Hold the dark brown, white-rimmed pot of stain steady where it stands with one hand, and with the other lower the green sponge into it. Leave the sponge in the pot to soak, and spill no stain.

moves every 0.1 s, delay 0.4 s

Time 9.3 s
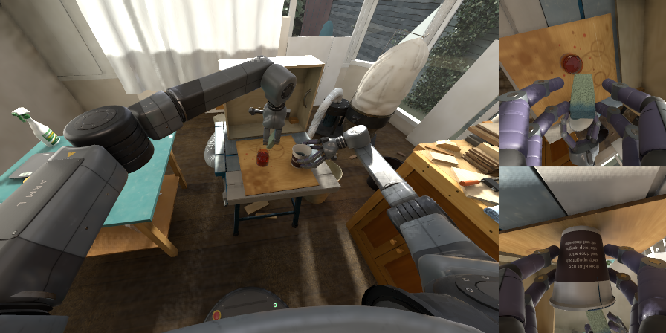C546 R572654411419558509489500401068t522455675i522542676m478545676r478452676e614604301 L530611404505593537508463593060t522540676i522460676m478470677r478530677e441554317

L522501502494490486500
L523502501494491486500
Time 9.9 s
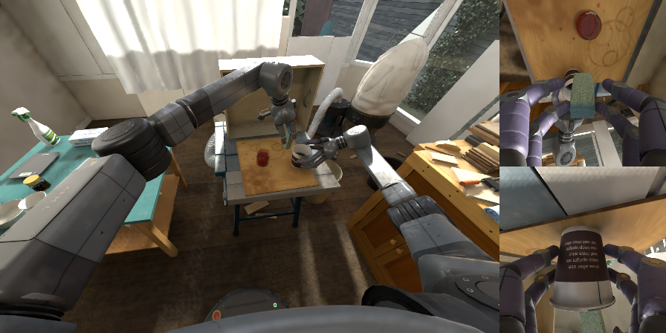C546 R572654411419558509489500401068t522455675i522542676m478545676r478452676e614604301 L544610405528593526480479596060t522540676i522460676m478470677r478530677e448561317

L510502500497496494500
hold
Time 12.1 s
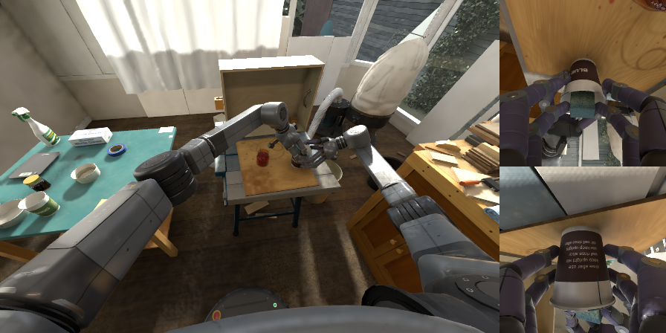C546 R572654411419558509489500401067t522456676i522542676m478545676r478452676e614604301 L560638407549585521460500592060t522540676i522460676m478470677r478530677e459579313

Lt500504500i500496500m500483499r500517499
L500499500m500482499r500517499
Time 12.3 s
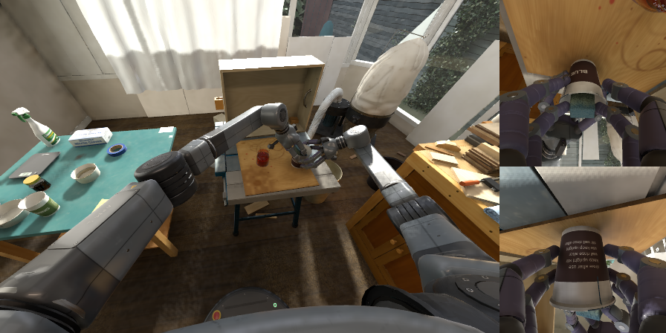C546 R572654411419558509489500401067t522456676i522542676m478545676r478452676e614604301 L561639408549585521460500592060t522540676i522460676m478470677r478530677e459579313

Lm500492500r500507500
Lm500499500r500501500
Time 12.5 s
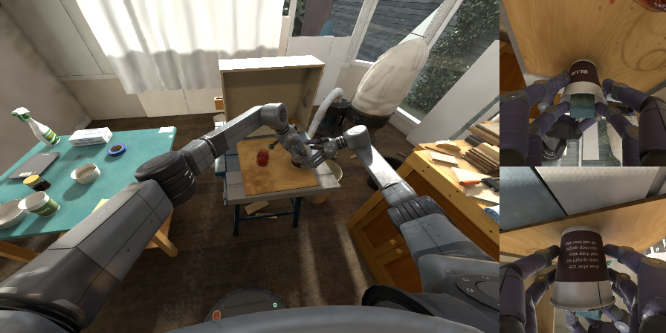C546 R572654411419558509489500401067t522456676i522542676m478545676r478452676e614604301 L561639408549585521460500592060t522540676i522460676m478470677r478530677e459579313

Lr500498500
Lm500502500
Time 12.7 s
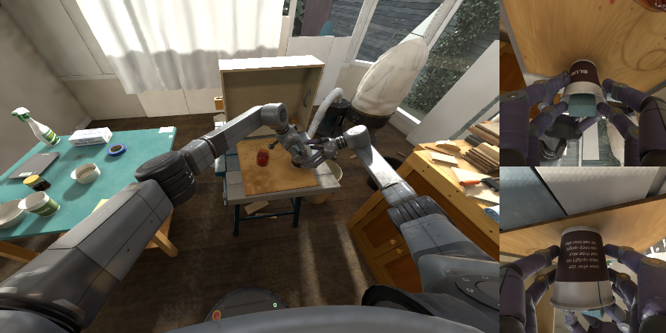C546 R572654411419558509489500401067t522456676i522542676m478545676r478452676e614604301 L561639408549585521460500592060t522540676i522460676m478466676r478534676e459579313

hold
L499498500
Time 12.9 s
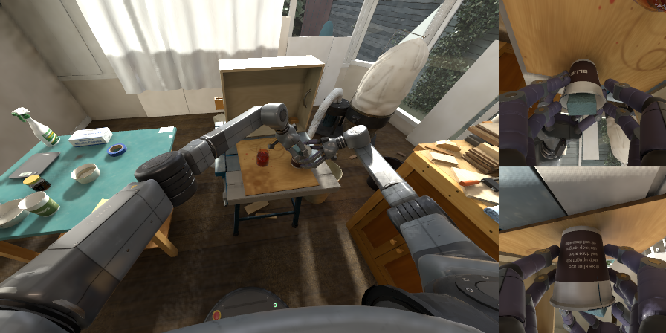C546 R572654411419558509489500401067t522456676i522542676m478545676r478452676e614604301 L561639408549585521460500592067t522543676i522457676m478454676r478545676e459579313

L499495499m500501500
L499491499
L498484499
L496478499
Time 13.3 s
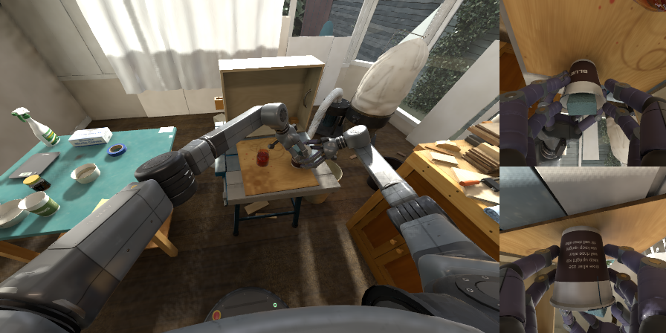C546 R572654411419558509489500401067t522456676i522542676m478545676r478452676e614604301 L561639408549585521460500592068t522544676i522457676m478455676r478545676e459579313

L495475498
L494476497
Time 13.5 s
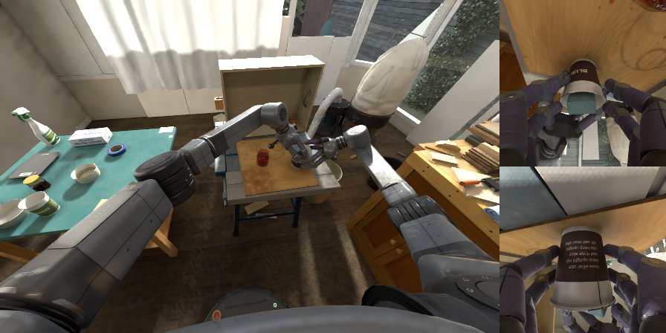C546 R572654411419558509489500401067t522456676i522542676m478545676r478452676e614604301 L560639408549585521460500592068t522544676i522457676m478455676r478544676e458579313

L496484498
hold
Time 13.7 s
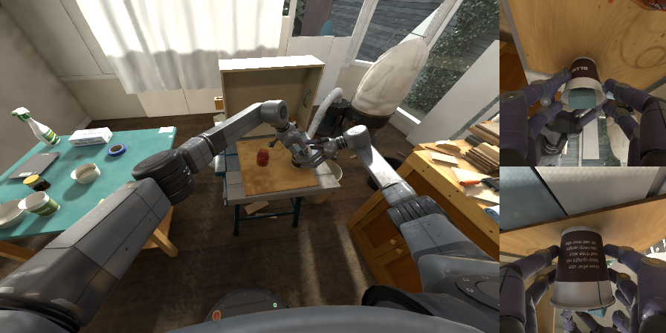C546 R572654411419558509489500401067t522456676i522542676m478545676r478452676e614604301 L560635407549585521460500592068t522544676i522457676m478456676r478544676e457577314

hold
L500500500
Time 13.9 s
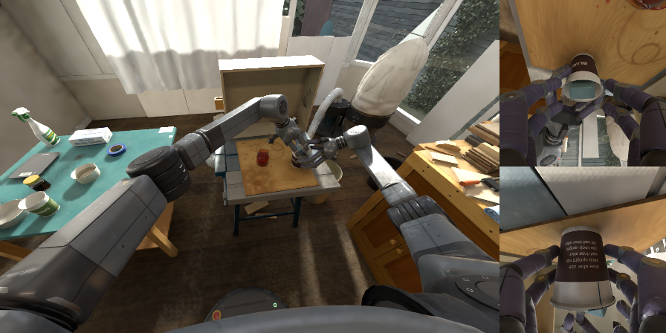C546 R572654411419558509489500401067t522456676i522542676m478545676r478452676e614604301 L559631407549585521460500592068t522544676i522457676m478456676r478544676e455576315

Rm500491499r500511499 L499498500
Rt500499500i500499500m500497500r500505500 L496490498
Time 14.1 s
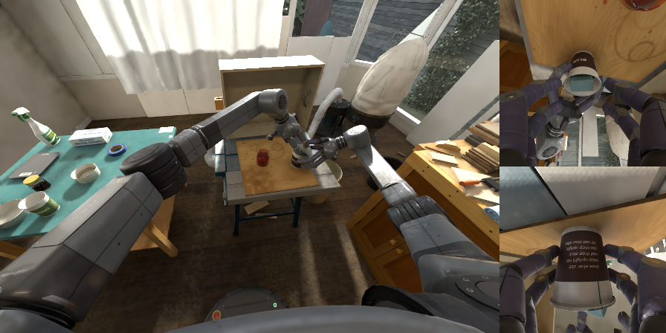C546 R572654411419558509489500401067t522456676i522542676m478545676r478452676e614604301 L558626406549584522460500592068t522544676i522457676m478456676r478544676e453574315

Rt500489500i500511501m500509501r500494500 L492481497
R501499500t500482500i500519500m500517500r500486500 L489475496
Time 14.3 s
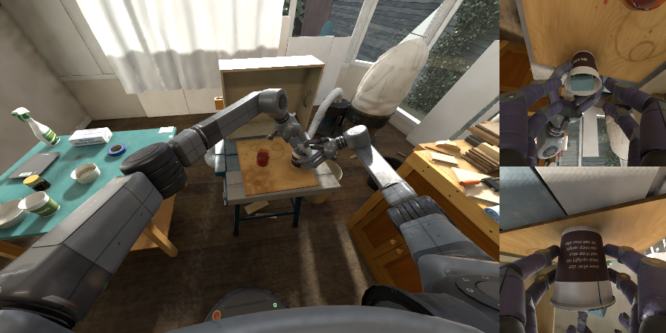C546 R572654411419558509489500401067t522456676i522542676m478545676r478452676e614604301 L558626406549585521460500592068t522544676i522457676m478456676r478544676e453574315

R502499500i500519500m500517500r500485500 L488473494
R507498499m500511499r500490499 L487475494
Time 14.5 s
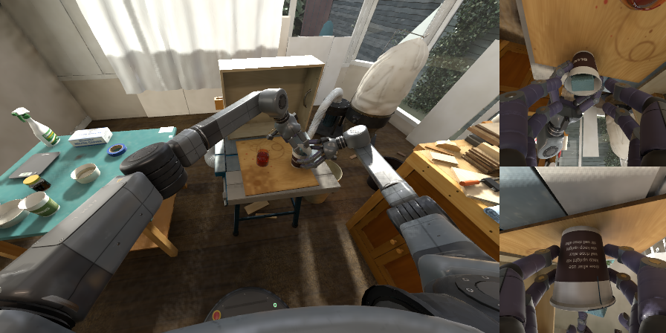C546 R572654411419558509489500401067t522456676i522542676m478545676r478452676e614604301 L558626406549585521460500592068t522544676i522457676m478456676r478544676e453574315

R513497498m500504500 L487478495
R522493497t500499500 L489484495
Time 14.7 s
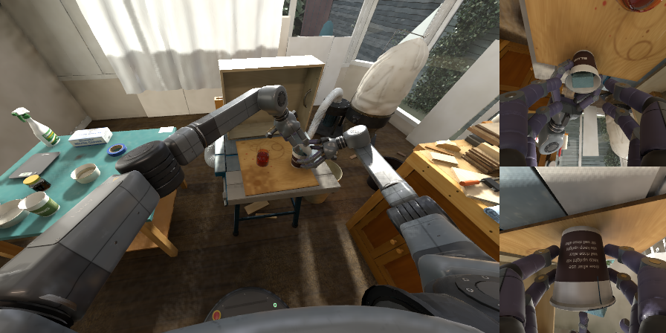C546 R572654411419558509489500401069t522455676i522543676m478546676r478452676e614604301 L557623406549585521460500592068t522544676i522457676m478456676r478544676e451573315

R530490495 L493489497
R538483495 L497493498
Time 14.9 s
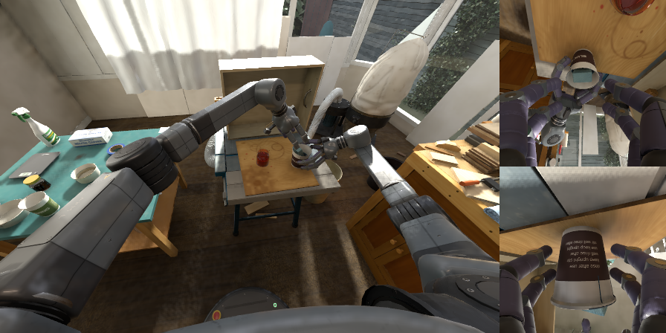C546 R572654411419558509489500401093t522442676i522555677m478556676r478444677e614604301 L555617405549584522460500592068t522544676i522457676m478456676r478544676e447571316

R540477495
R538471496
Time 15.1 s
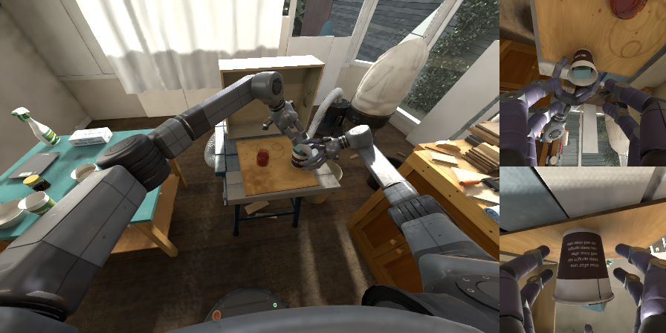C546 R574653411419558509489500401105t522438676i522562676m478563676r478438676e615603301 L552612404549584522460500592068t522544676i522457676m478456676r478544676e443569316

R532468496
R523469497
